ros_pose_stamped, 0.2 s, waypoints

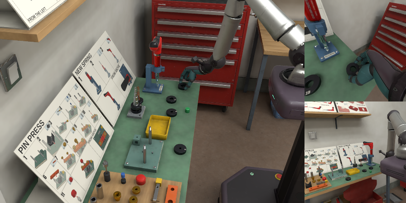R 514 -248 19, 41 23 -88, 50 -87 0, 28, tips 15 16 124, 16 75 125, 6 44 71, -10 40 63, -21 39 57. Camera 468 1112 895, 12 -80 -59, -99 -15 0
pose: {position: {x: 0.5144, y: -0.2480, z: 0.0192}, orientation: {x: -0.938, y: -0.250, z: -0.234, w: 0.062}}
gripper: {position: 0.0283}
thumb: {thumb_x: 0.0149, thumb_y: 0.0161, thumb_z: 0.1242}
index: {index_x: 0.0156, index_y: 0.0751, index_z: 0.1254}
middle: {middle_x: 0.0063, middle_y: 0.0437, middle_z: 0.0713}
ring: {ring_x: -0.0097, ring_y: 0.0404, ring_z: 0.0632}
little: {little_x: -0.0209, little_y: 0.0392, little_z: 0.0569}

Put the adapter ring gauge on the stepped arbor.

pose: {position: {x: 0.5208, y: -0.2278, z: 0.0494}, orientation: {x: -0.937, y: -0.250, z: -0.235, w: 0.061}}
gripper: {position: 0.0133}
thumb: {thumb_x: 0.0160, thumb_y: 0.0314, thumb_z: 0.1221}
index: {index_x: 0.0171, index_y: 0.0610, index_z: 0.1231}
middle: {middle_x: 0.0063, middle_y: 0.0437, middle_z: 0.0690}
ring: {ring_x: -0.0097, ring_y: 0.0404, ring_z: 0.0609}
little: {little_x: -0.0199, little_y: 0.0392, little_z: 0.0549}
